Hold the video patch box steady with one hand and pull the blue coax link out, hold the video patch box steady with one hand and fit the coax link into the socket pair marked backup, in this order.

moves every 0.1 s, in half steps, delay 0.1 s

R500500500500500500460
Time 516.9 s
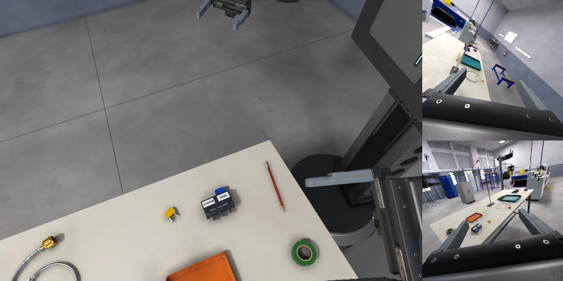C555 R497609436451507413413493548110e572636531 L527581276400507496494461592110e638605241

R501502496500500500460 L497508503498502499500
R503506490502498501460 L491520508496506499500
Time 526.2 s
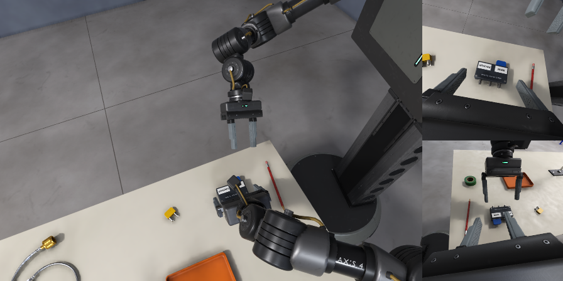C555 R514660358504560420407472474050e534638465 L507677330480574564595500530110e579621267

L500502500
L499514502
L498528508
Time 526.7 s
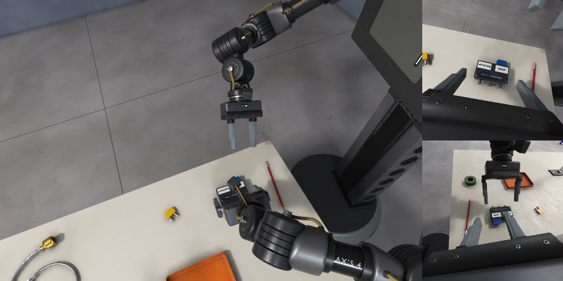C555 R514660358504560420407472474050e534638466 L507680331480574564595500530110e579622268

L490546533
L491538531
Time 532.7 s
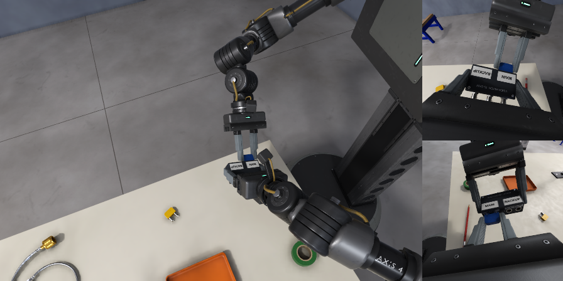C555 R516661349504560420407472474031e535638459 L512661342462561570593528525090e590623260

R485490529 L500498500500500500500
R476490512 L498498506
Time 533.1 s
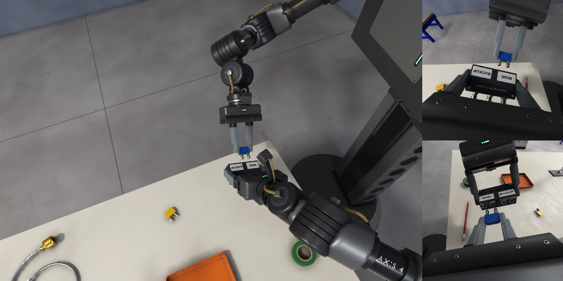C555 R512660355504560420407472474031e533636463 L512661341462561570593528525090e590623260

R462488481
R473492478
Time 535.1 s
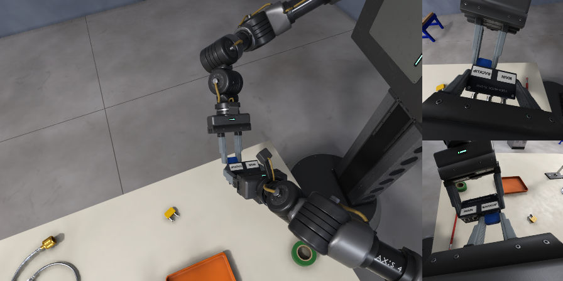C555 R505658345504560420407472475031e531631452 L512661341462561569592528526090e590623260

R506500487 L500496515502504501500
R504500495 L502496509502502501500
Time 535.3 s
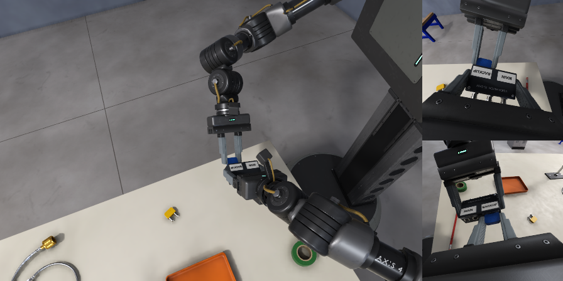C555 R505658345504560420407472475031e531631452 L512661341462561569593528526090e590623260

R502500499 L501498504
R501500502499500502500 L502498499502500501500
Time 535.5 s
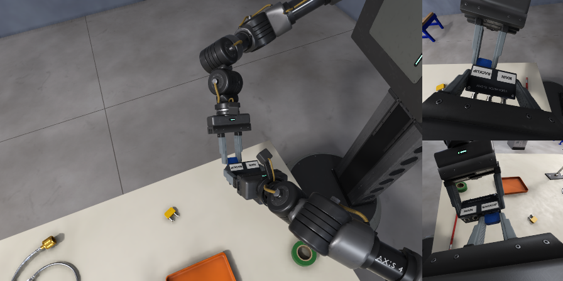C555 R505658345504560420407472474031e531631452 L512661341462561569593528526090e590623260

R501500504 L501498496
L501500496500498500500
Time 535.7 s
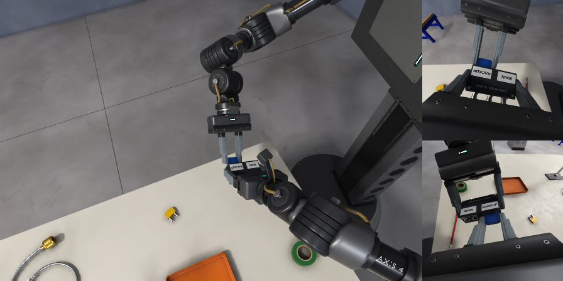C555 R505658345504560420407472475031e531631452 L512661341462561570593528526090e590623260

hold
hold
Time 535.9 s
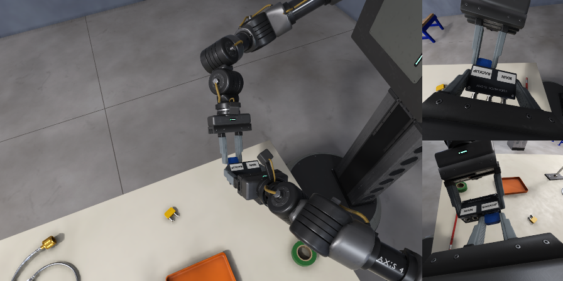C555 R505658345504560420407472475031e531631452 L512661341462561570592528526090e590623260

R499498504500500500521
hold
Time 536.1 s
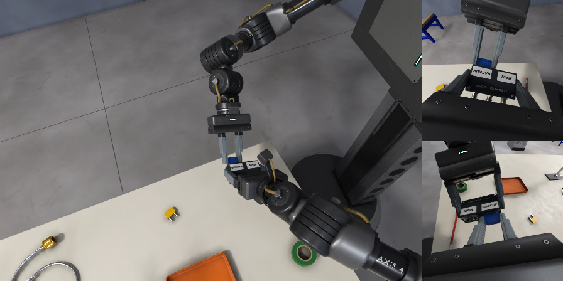C555 R505658345504560420407472474031e531631452 L512661341462561570592528526090e590623260

hold
R499500502
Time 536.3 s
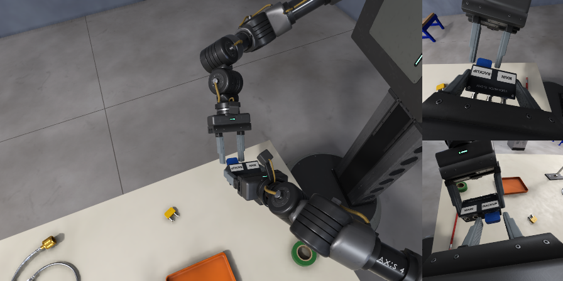C555 R505658346504560420407472474051e531631453 L512661341462561569592528526090e591623260

R499498504
R500492515
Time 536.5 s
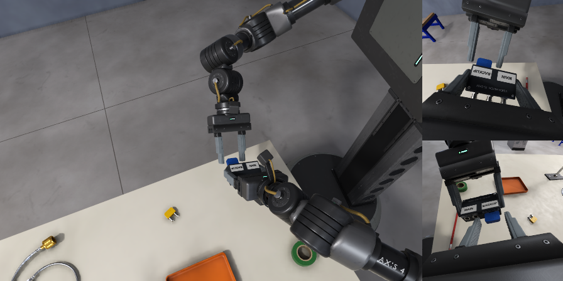C555 R505658346504560420408472474052e531631453 L512661341462561569592528527090e591623260

R498480527
R498470543
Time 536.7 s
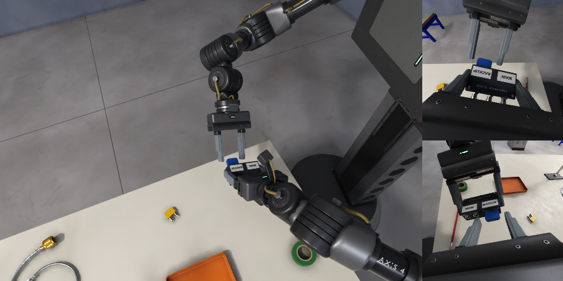C555 R505657348504560420407472475052e531631454 L512661341462561569592528527090e591623260

R496464555
R496462565
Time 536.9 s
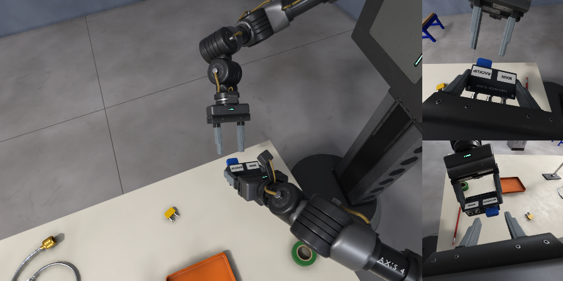C555 R504654353504560420407472475052e530630457 L512661341462561569592528526090e591623260

R494464565
R495474553
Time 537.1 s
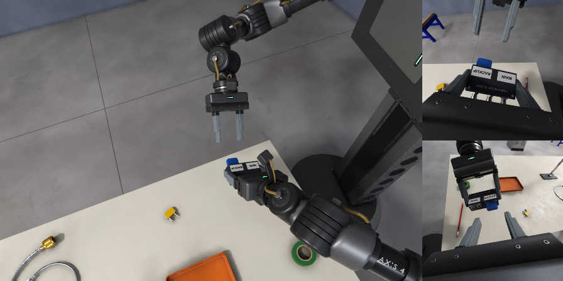C555 R504649360503560420407472475052e529629463 L512661341462561569592528526090e591623260

R498484537e493480538 L500498500
R497492518e493482525
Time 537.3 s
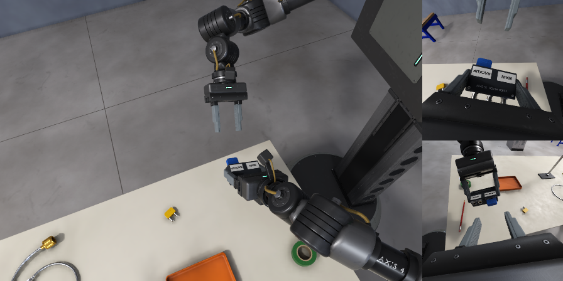C555 R503647365504560420407472475052e529628468 L512661341462561569592528526090e591623260

R498496506
hold
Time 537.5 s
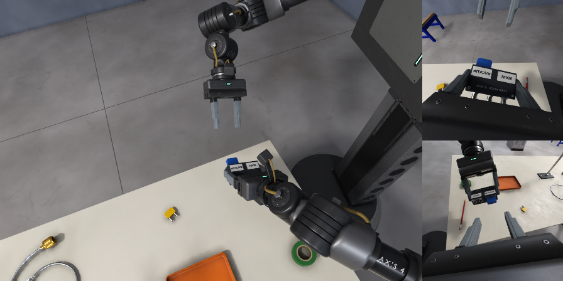C555 R503647366504560420408472475052e528625471 L512661341462561569592528526090e591623260

hold
L491502495499500498500
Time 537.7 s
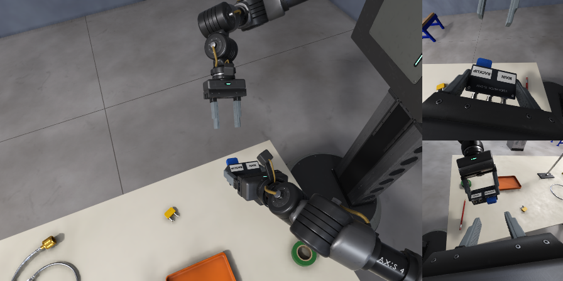C555 R503646366504560420407472475052e528625472 L512661341462561569592528526090e591623260

L479508488500498494500
L459522478499494489500
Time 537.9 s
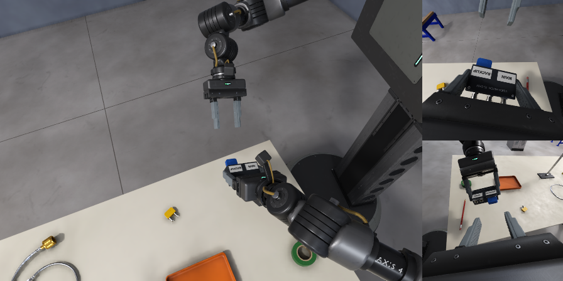C555 R503646366504560420408472475052e528625472 L511662340462562569593527527090e590623260

L444538471496492484500
L441550468495492480500
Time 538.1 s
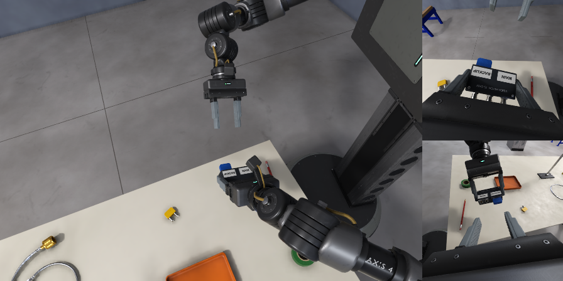C555 R503646366504560420408472475052e528625472 L506665337464564568593522529090e587623262

L446556470496490478500
L457566475496488478500
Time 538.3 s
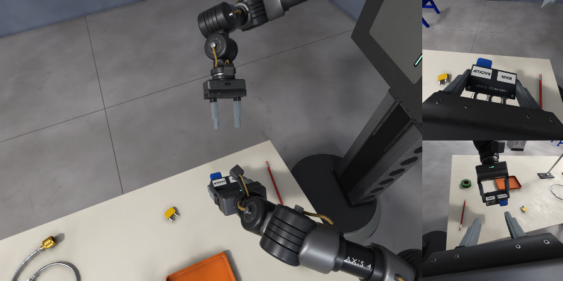C555 R503646366504560420407472475052e528625472 L501669334466567567594517530090e581622266

L468574480495490480500
L479574486495492482500
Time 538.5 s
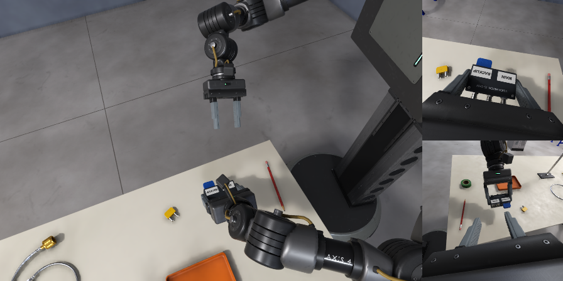C555 R503647366504560420407472475052e528625472 L495678331470571564593508535090e576622270

L488564490496492484500
L495546494
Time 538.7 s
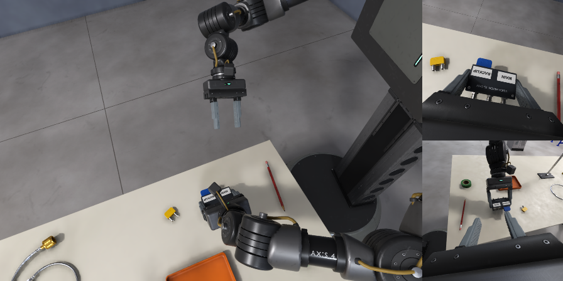C555 R503646366504560420407472475052e528625472 L493686330474573563593502537090e572623275

L501526498
L502514501
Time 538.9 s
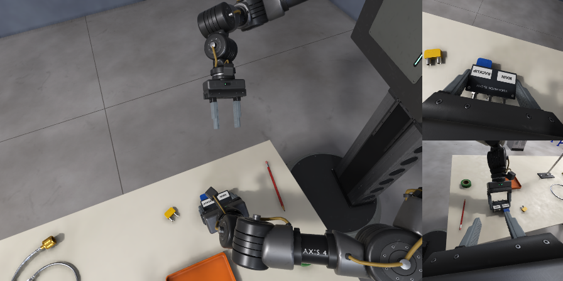C555 R503647366504560420407472475052e528625472 L492690329474574562592500539090e570624278

hold
L500502500
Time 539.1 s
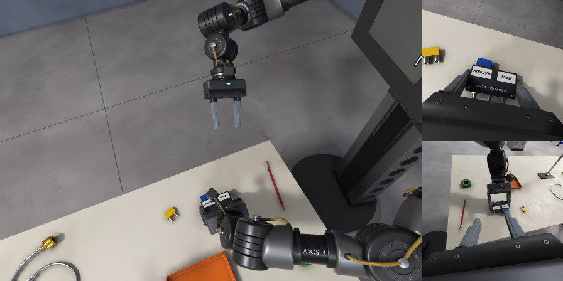C555 R503646366504560420408472474052e528625472 L493691329474574562592500538090e570624278

hold
hold
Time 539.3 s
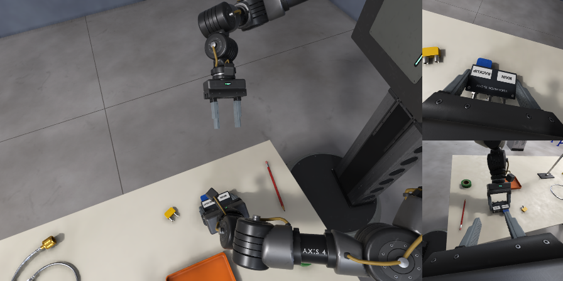C555 R503646366504560420408472474052e528625472 L493691329474574562592500538090e570624278

hold
L500502500500500500520
hold
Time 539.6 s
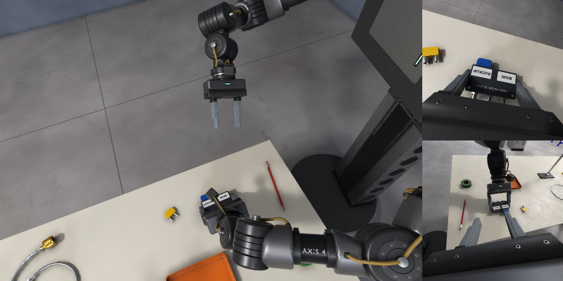C555 R503646366504560420408472474052e528625472 L493691329474574562592500538090e570624278

hold
hold
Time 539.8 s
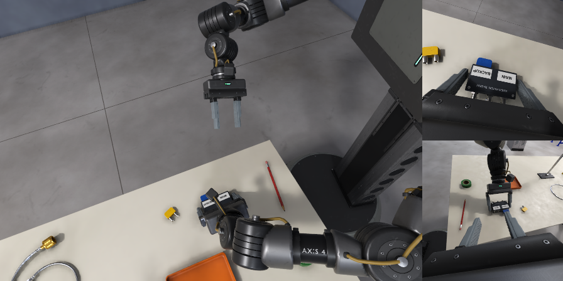C555 R503646366504560420407472475052e528625472 L493692329475574562592500538109e569624279

L500500500
hold
L504492495
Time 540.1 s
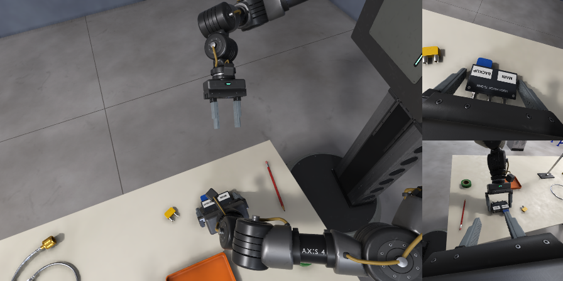C555 R503646366504560420407472475052e528625472 L493692329474574562592500538110e569624279

L506480485
L511460470
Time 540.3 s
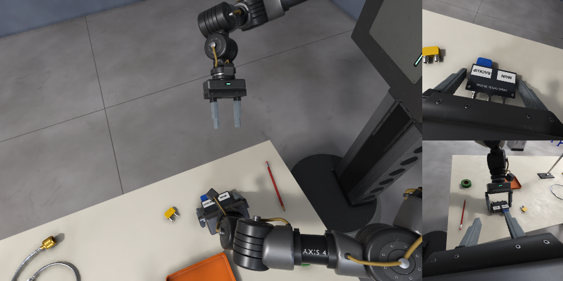C555 R503646366504560420407472475052e528625472 L493691329474574562592500538110e570624278

L519438458
L521422450
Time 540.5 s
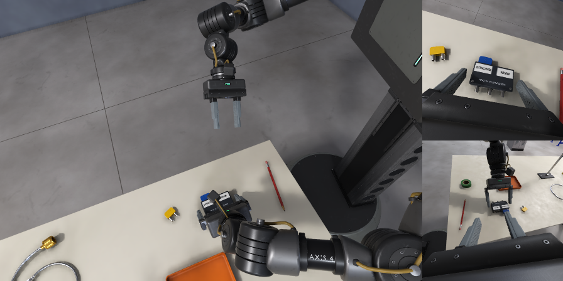C555 R503647366504560420407472474052e528625472 L494686325474574562592500539110e571622275

L520416452500500500500
L518422461
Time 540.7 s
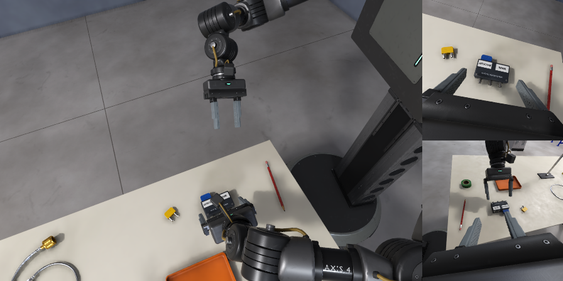C555 R503646366504560420408472474052e528625472 L497677319474574562592500539110e574618270

L514440475
L507462483e505486491
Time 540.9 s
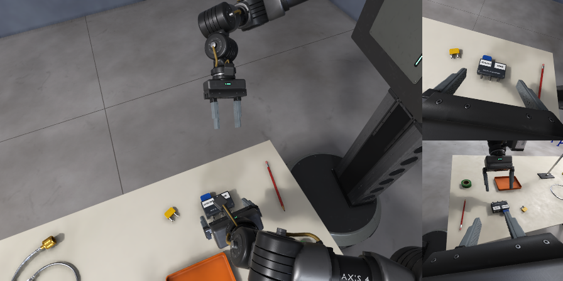C555 R503646366504560420408472474052e528625472 L498671316474574561592500539110e577614266

L502484492
hold
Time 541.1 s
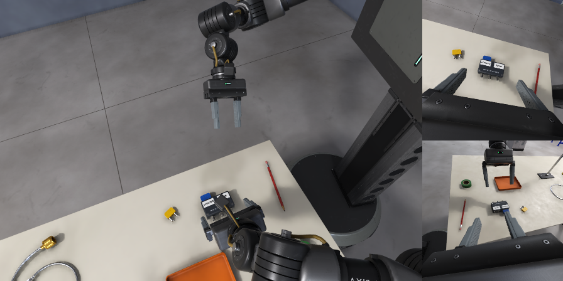C555 R503646366504560420408472474052e528625472 L499666314474574562592500539110e578612264

L499500502
hold
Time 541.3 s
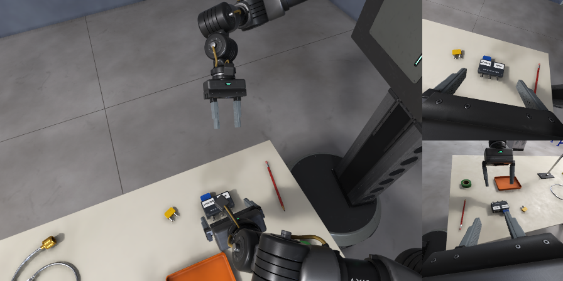C555 R503646366504560420408472474052e528625472 L499666314474574562592500539110e578612264

hold
hold
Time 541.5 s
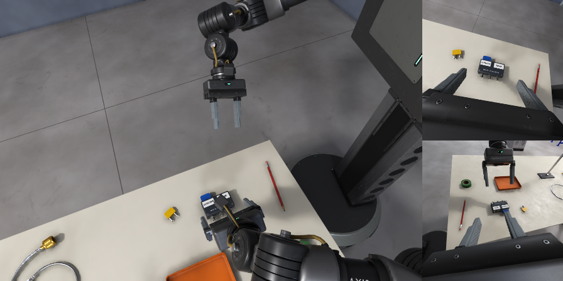C555 R503647366504560420407472474052e528625472 L499666314474574562592500539110e577612264

hold
hold
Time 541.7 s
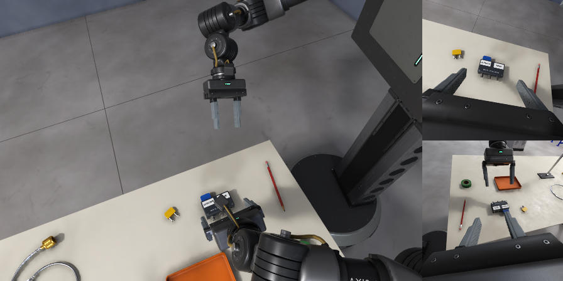C555 R503646366504560420407472474052e528625472 L499666314474574562592500539110e577612264

hold
hold
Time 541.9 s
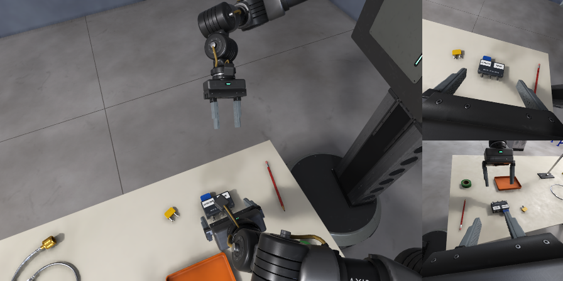C555 R503646366504560420407472474052e528625472 L499666314474574562592500539110e577612264

done
